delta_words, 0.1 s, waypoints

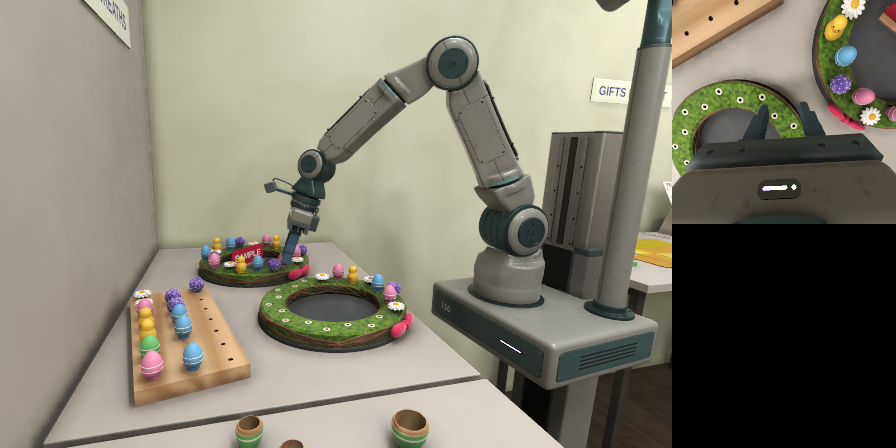R -111 255 890, -30 95 -4, -13 0 99, 44. Base. Camera 358, 1 19 98, 100 -3 0

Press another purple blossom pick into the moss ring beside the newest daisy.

R left 28 up 1 near 5 cw 3 B500500499
